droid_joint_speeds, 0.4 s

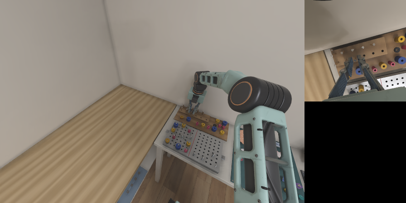R joints -19 55 18 64 -20 58 33, 618 306 47, 10 1 -99, 11 -99 0, 20. Torso joints 309. Base. Camera -13 185 647, 60 45 -66, 60 -80 0

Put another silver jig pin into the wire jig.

[0.00, 0.00, 0.00, 0.00, 0.00, 0.00, 0.00, 1.00, 0.000, 0.000, 0.000, 0.000]
